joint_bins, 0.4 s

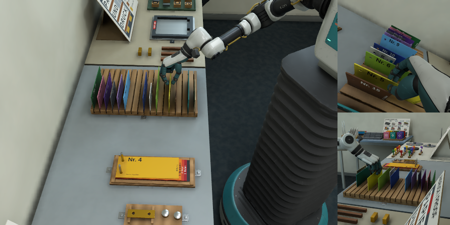R joints -18 46 107 20 -46 57, 413 -437 896, 18 19 -96, 87 -50 7, 9, tips 14 35 124, 23 59 125, 7 59 125, -10 40 66, -21 39 59. Torso joints 438. Base. Camera 903 498 1853, -31 -60 -74, -89 46 0

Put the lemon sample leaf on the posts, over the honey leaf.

127 130 129 129 127 130 1 128 131 128 128 124 128 128 124 128 128 128 128 128 128 128 128 128 128 128
